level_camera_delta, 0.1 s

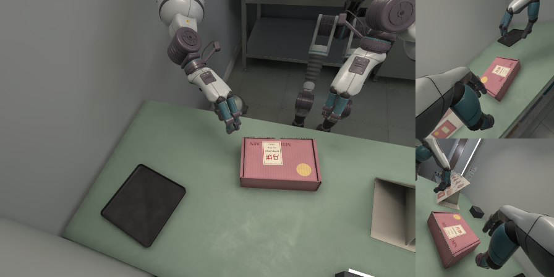R -21 585 459, 17 93 -33, 43 -38 -82, 60, tips 21 18 153, 30 98 155, 6 98 155. L 301 586 485, 2 100 5, 58 -6 82, 60, tips 21 -18 153, 30 -98 155, 6 -98 154. Base. Camera 1654, -11 82 56, 99 14 0

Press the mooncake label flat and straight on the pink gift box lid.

R500500500500500500501t500500500i500500500m500499500 L524495504499502499501t500500500i500500500m500500500 B500500500
